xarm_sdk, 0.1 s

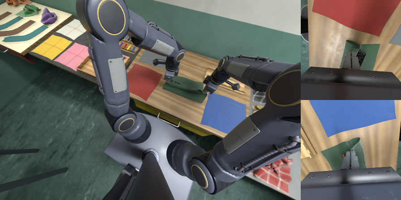R 451 -109 908, 0 0 -100, -100 8 0, 2. L 411 122 910, -1 0 -100, 97 26 -1, 2. Base. Head 30 66. Camera 24 30 1464, 35 20 -92, 50 -87 0
right.set_servo_cartesian([451.1, -108.9, 908.2, 179.8, -0.2, -94.5])
right.set_gripper_position(16)
left.set_servo_cartesian([411.0, 122.3, 910.3, -179.7, -0.1, 105.2])
left.set_gripper_position(13)
base.move(0.0, 0.0, 0.0)
head.move(29.7, 66.1)

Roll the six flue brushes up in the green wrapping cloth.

right.set_servo_cartesian([431.7, -112.1, 911.6, 179.9, -0.2, -85.6])
right.set_gripper_position(24)
left.set_servo_cartesian([390.6, 119.4, 913.6, -179.7, 0.0, 97.2])
left.set_gripper_position(23)
